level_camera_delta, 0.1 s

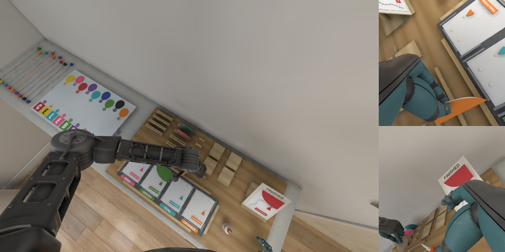R 242 729 -250, -73 13 67, 68 1 74, 96, tips 16 -12 123, 24 106 124, 6 106 126, -10 40 66. L 5 774 75, -36 90 26, -79 -44 43, 0, tips 15 -37 124, 17 -51 126, 6 -43 68, -10 -41 61. Base. Head 3 69. Camera 874, 0 93 36, 100 0 0

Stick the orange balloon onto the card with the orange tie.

R500500500t500500500i500500500m500500500r500500500 L514504462507539507501t501494498i501504499m500500500r500500500 B500500500 E499500
